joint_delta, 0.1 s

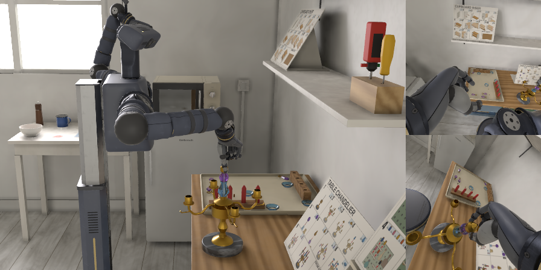R joints 42 97 -41 124 118 -60 -42, 372 -321 308, -1 -2 -100, 42 91 -2, 10, tips 6 30 124, 22 64 125, 7 45 69, -10 42 62, -22 41 56. L joints 82 126 -8 101 148 -106 49, 120 381 686, 17 -62 -77, -97 -26 -1, 27, tips 15 -18 124, 15 -76 125, 6 -44 74, -10 -40 66, -21 -39 59. Torso joints 744. Base. Camera 108 -1798 829, 12 96 -26, 99 -12 1

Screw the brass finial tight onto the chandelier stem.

R500502500502500501501490t511510497i495491497m500500500r500500500l500500500 L501500500500500499500501t500500500i500501500m500500500r500500499l501500500 B500500500
